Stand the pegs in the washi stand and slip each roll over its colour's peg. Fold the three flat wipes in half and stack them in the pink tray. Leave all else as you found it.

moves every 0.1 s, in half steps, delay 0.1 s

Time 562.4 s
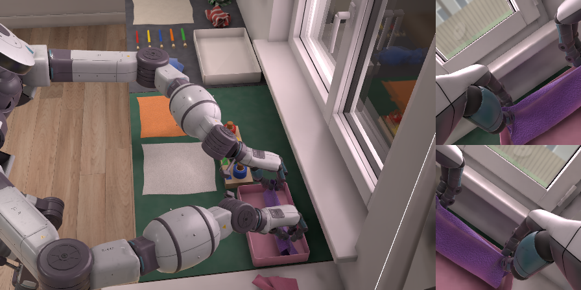C544 R559798468530595508592469526000t522548652i530568654m506568653e423741397 L551797516531595501405531495000t522449651i530430654m506434653e447756613

R492454500498500508500e501470502 L489454501500500508500
R486454498496500511500 L484454497500500513500
R482450499496500513500 L480450496500500515500
R478450497496500513500 L476452495500500515500
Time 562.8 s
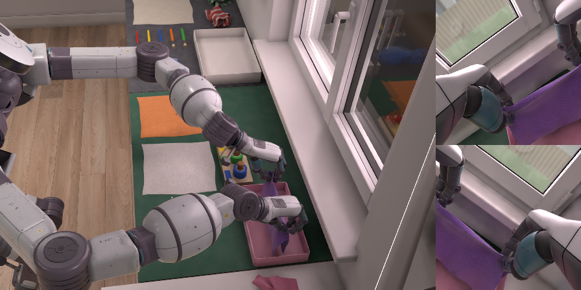C544 R556788468523597506594477526000t522548652i530568654m506568653e423735397 L547787515523597501403523495000t522449651i530430654m506434653e448750613

R474452496496500513500 L474454496500500513500
R468460494496500513500 L466460494500500513500e502468499
R459466492496500513500e486476490 L456468493500500515500
R445480489496500513500e477478480 L444480491500500515500
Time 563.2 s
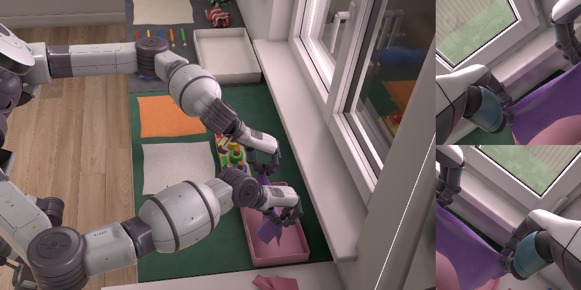C544 R549780467513599503595486527000t522548652i530568654m506568653e421730395 L539779514514599501401514495000t522449651i530430653m506434653e448744613

R435490488498500512500e467486471 L433492488498500512500
R426502488498500514500e463494470 L426502488500500513500e497500510
R427500486496500513500e461496469 L427502486500500513500
R428504488496500511500e465496472 L429504487500500513500
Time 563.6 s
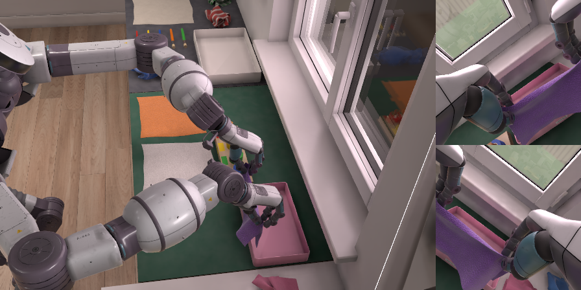C544 R533778464505600501596495527000t522548652i530568654m506568653e413728389 L524778512506600500400506495000t522450651i530430653m506434653e448744616

R428508488497500510500e463498472 L429508487501500511500
R431506487 L433508488500500506500
R433512488501500504500 L433514488
R435516488 L434516490
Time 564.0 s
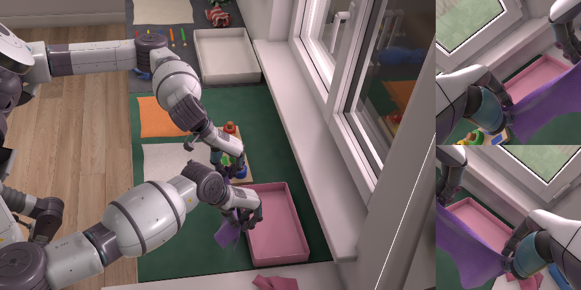C544 R518780461501600500596499527000t522548652i530568654m506568653e404729382 L509780509502600500400502495000t522450651i530430653m506434653e447746618

R435516488 L435516488e499508504
R435516488 L435514488e499504502
R435514488 L435514488e500506500
R438514489 L440516490e500510500
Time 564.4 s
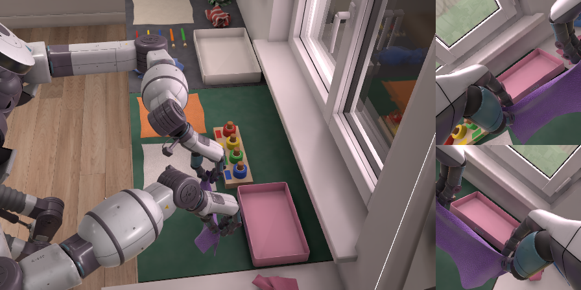C544 R504784459501600500596499527000t522548652i530568654m506568653e393732375 L495783507502600500400502495000t522450651i530430653m506434653e447748619

R447516490 L449516491e501510498
R461518492 L461516492e501510498
R472520496 L473520494e501510498
R482524497 L484524497
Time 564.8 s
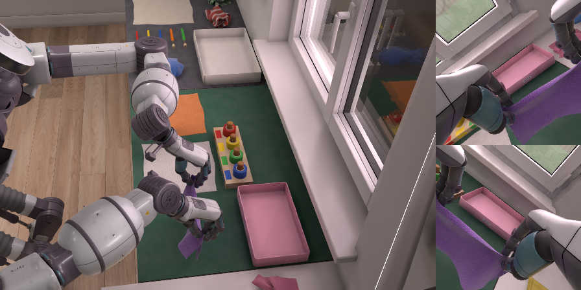C544 R494787457501600500596499527000t522548652i530568654m506568653e385735371 L486787505501600500400501495000t522450651i530430653m506434653e447750618

R492528500 L494528500
R506530502 L506530502
R518528503e515496505 L518528503
R524528503 L526528504
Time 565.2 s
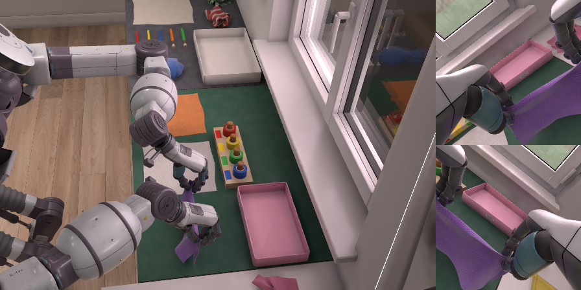C544 R495793457500600500596500527000t522548652i530568654m506568653e386736371 L486793505501600500400501495000t522450651i530430653m506434653e446753619

R526524504 L528526504
R526526504 L524526503
R525526506 L524524505
R526526504 L524526505
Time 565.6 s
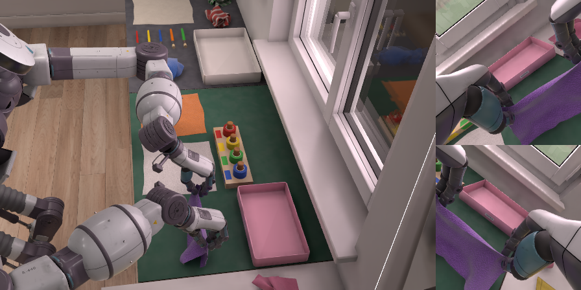C544 R501799458500600500596500527000t522548652i530568654m506568653e391736374 L492799506501600500400501495000t522450651i530430653m506434653e446756619

R524526503 L525526506e498506506
R524526503 L525528506500500500500
R524526505 L524526503
R524526503 L524526503
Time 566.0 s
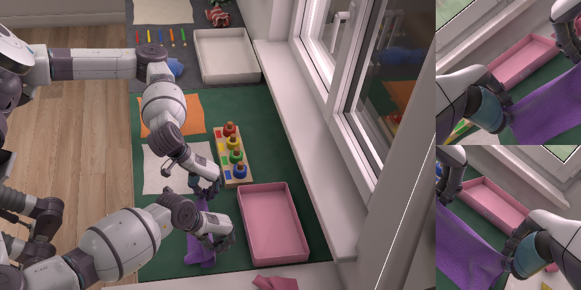C544 R506804459500600500596500527000t522548652i530568654m506568653e396738376 L497804507500600501400500495000t522450651i530430653m506434653e446758619

R524528505 L524526505
R524528503e521498513 L524528505
R524526503e521500513 L525528506
R524526505 L524526503
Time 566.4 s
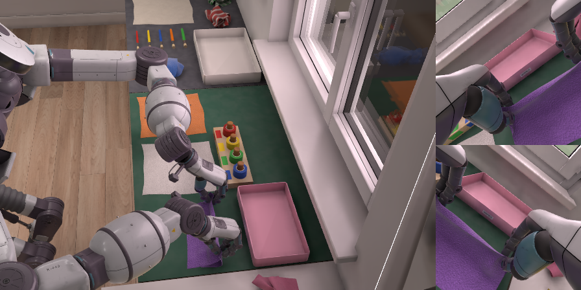C544 R511810460500600500596500527000t522548652i530568654m506568653e400738379 L503810508500600500400500495000t522450651i530430653m506434653e445761619

R522528505 L522528505
R522520503 L520520502
R516516503 L516518503
R508510502 L510510503
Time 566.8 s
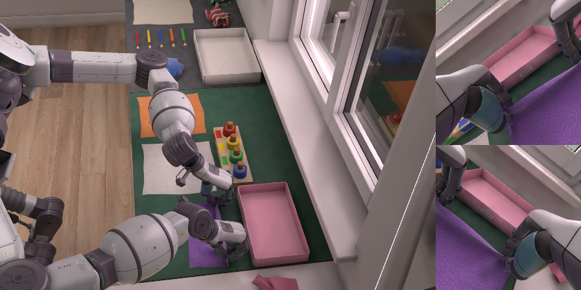C544 R516815461500600500596500527000t522548652i530568654m506568653e404740381 L507815509500600501400500495000t522450651i530430653m506434653e445764618

hold
hold
hold
hold
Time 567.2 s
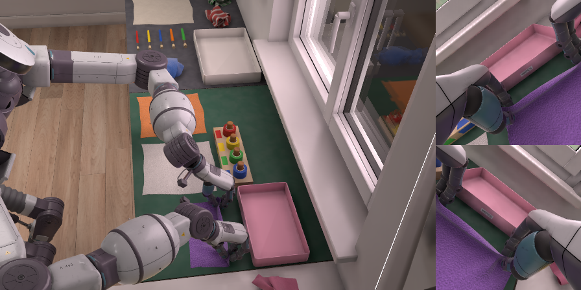C544 R516815461500600500596500527000t522548652i530568654m506568653e404740381 L508815509501600500400501495000t522450651i530430653m506434653e445764619

hold
Rt500503499i499500499m500503500 Lt500500499i499500499m500496500
Rt499492501i500509501m500510501 Lt499510501i499492501m500488501
Rt499485501i500515501m500515501 Lt499518502i500487501m500485501
Rt499485501i500514501 Li500488501m500487501
Lt500510501
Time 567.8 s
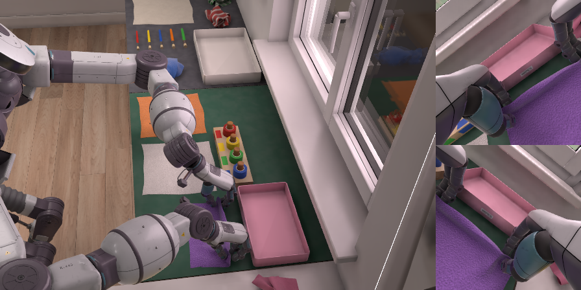C544 R516816461500600500596500527022t521538653i530579655m506581654e404740381 L508815509501600500400501495021t521462653i530420654m506421654e445764619

hold
hold
hold
hold
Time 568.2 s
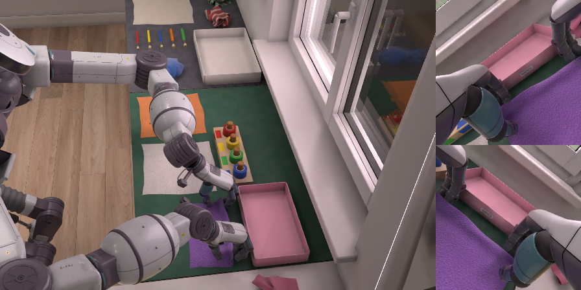C544 R516816461500600500596500527032t521532653i530584655m505584654e404740381 L508815509501600500400501495032t521468653i530416654m506416655e445764619

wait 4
R502490501 L500492500
R502482501 L500484500e502486501
R502474501 L500476500e504480501
R502472501 L500472500
R499470502 L500472500
